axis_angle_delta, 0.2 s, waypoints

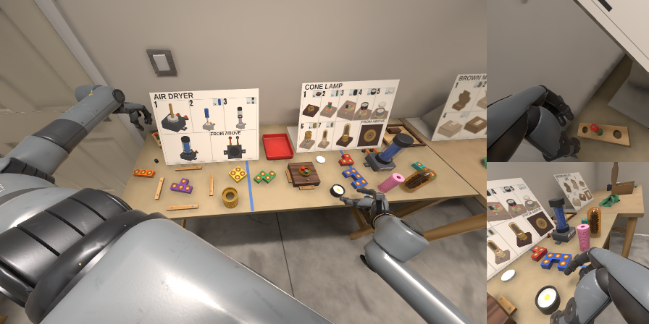R 534 -185 54, 42 57 -71, 74 -67 -10, 43, tips 17 6 123, 27 87 125, 6 44 75, -13 41 67. L 428 724 104, 0 0 -100, -97 -26 0, 30, tips 16 -23 124, 26 -70 125, 6 -70 124, -13 -40 66. Base. Head 28 52. Camera 116 36 588, 54 29 -79, 48 -88 0

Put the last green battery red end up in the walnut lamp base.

right position: 0.0 0.0 0.0; gripper: 4.3; thumb: 0.0 0.0 0.0; index: 0.0 0.0 0.0; middle: 0.0 0.0 0.0; ring: 0.0 0.0 0.0
left position: 0.1 -0.2 -0.2; rotation: 0.59 -0.80 0.10 0.2; thumb: 0.0 -0.1 0.0; index: 0.0 0.0 0.0; middle: 0.0 0.0 0.0; ring: 0.0 0.0 0.0
base: 0.0 0.0 0.0
